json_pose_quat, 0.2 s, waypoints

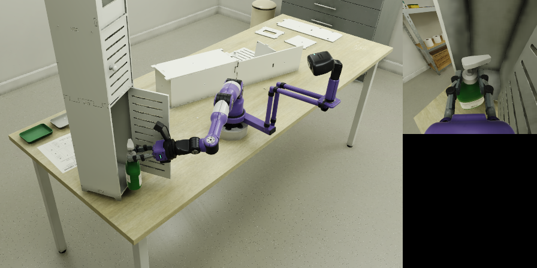R 527 7 177, 61 -75 -25, -78 -63 0, 30. Camera 1178 879 1043, -61 -54 -59, -68 74 2
{"arm": {"position": [0.527, 0.007, 0.177], "rotation": [0.265, 0.712, -0.339, 0.554], "gripper": 0.030}}

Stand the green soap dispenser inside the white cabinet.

{"arm": {"position": [0.537, -0.051, 0.170], "rotation": [0.289, 0.694, -0.374, 0.543], "gripper": 0.020}}
